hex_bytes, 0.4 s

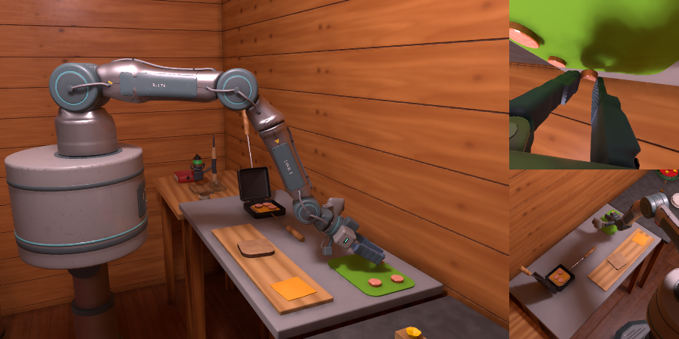R 349 520 1071, 83 56 0, 4 -5 100, 24. Base. Camera 568, 0 24 97, 100 0 0

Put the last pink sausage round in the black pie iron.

80A98C69779280D7B2BCE800800800
